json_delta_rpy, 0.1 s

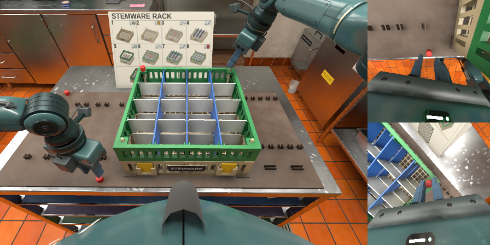R 674 -166 184, 17 29 -94, 86 -51 0, 17. L 331 238 69, 0 0 -100, -27 -96 0, 28. Base. Head 0 48. Camera 108 0 504, 67 0 -74, 0 -100 0

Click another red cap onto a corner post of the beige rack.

{"right": {"position": {"x": 0.0, "y": -0.1, "z": -3.0}, "grip": 0.00}}
